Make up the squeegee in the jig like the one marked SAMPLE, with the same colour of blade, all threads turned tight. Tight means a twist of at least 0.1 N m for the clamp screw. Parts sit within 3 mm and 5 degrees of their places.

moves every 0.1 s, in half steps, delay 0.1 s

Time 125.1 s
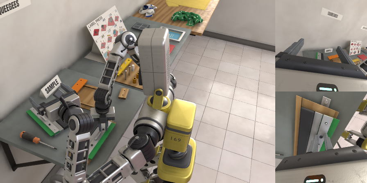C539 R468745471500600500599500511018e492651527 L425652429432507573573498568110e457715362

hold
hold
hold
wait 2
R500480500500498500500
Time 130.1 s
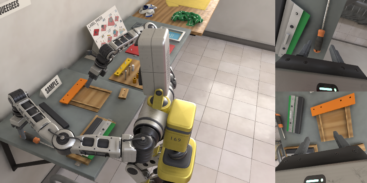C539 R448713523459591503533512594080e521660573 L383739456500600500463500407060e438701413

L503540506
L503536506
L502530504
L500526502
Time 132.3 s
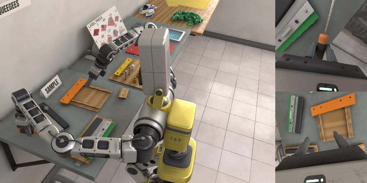C539 R448713523459591503533512594080e521660573 L386738457500600500498500400032e438702411

L515486492500424500500e501486478
L515490494502424500500e499482478
L515490494502424500500e501486478
L515492494500424498500e504484479
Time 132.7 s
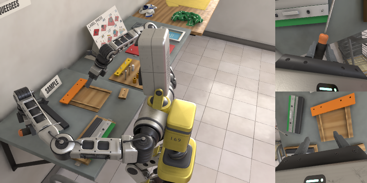C539 R448713523459591503533512594080e521660573 L389735455499600500554500416032e438700407

L515494494500424498500
L515496494500424500500
L515498492500424500500e504492479
L515500492502426500500e503490477
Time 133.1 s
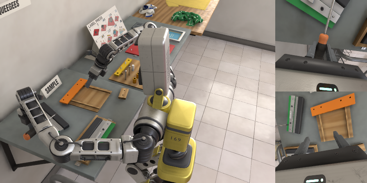C539 R448713523459591503533512594080e521660573 L392734454500600500591500459032e439698402

L515502494502426500500
L515506494500424500500
L515508494500424498500
L515508494500424498500
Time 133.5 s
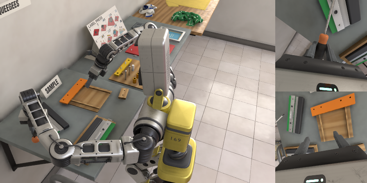C539 R448713523459591503533512594080e521660573 L396735453500600500599500516032e439697398

L517510494500424500500
L515514494500424500500
L513516494500426500500
L511520495500434500500
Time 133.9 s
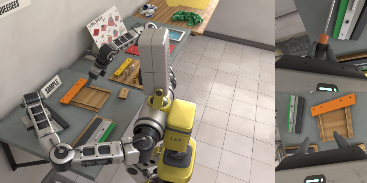C539 R448713523459591503533512594080e521660573 L399738451500600500573500568032e440699394

L509526495500446500500
L510538497500460500500
L508550497500474500500
L504544498500486500500
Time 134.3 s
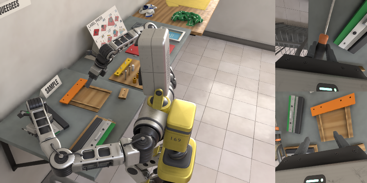C539 R448713523459591503533512594080e521660573 L402745450500600500543500590032e440703391

L502530500500492500500
L500520500
L500516500
L500510500
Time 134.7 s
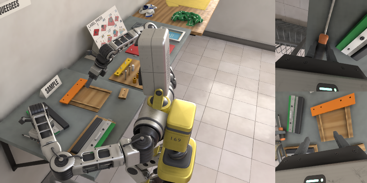C539 R448713523459591503533512594080e521660573 L402752450500600500538500592032e441706390

hold
hold
hold
L500498500500500500520
hold
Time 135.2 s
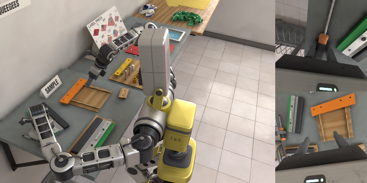C539 R448713523459591503533512594080e521660573 L402753450500600500539500592032e441707390

hold
hold
L500490500
L500470500
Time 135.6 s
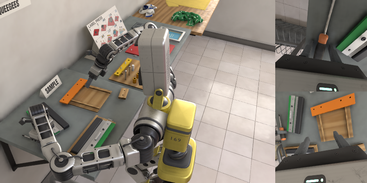C539 R448713523459591503533512594080e521660573 L402752450500600500539500592052e441707390

L500458500503500506500
L502462500506500513500
L502474500509500523503
L498486500512500529500
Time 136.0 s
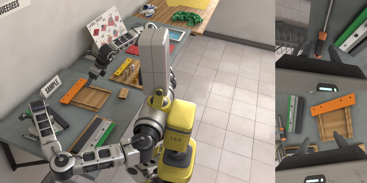C539 R448713523459591503533512594080e521660573 L402745450495600502539500592052e441704388

L496492500514500531500
L496492500514500533500
L498492500514500533500
L500492500514500533500
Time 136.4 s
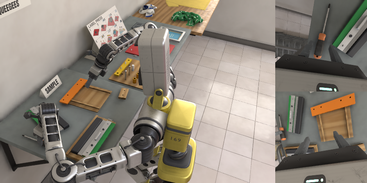C539 R448713523459591503533512594080e521660573 L402742450471595512539500592055e445705379

L500492500514500533503
L498490500514500533500
L500490500514500533504
L500490500514500533500
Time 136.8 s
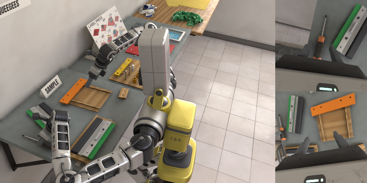C539 R448713523459591503533512594080e521660573 L401740450449583521538500592058e450707370

L500492500514500531500
L500492500512500529500e519508476
L502492500509500523500e514504484
L502494500506500515500e510506487
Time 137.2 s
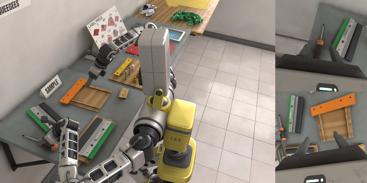C539 R448713523459591503533512594080e521660573 L401738450430566529538500592059e454709364

L500498500505500509500
L500498500
hold
hold
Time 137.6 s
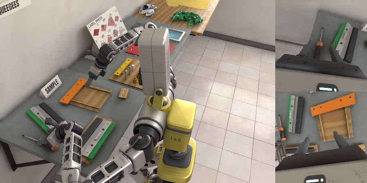C539 R448713523459591503533512594080e521660573 L402737450425559531538500592059e456711362

hold
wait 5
L500518500500500500496
L500536500500502500491
L498542500
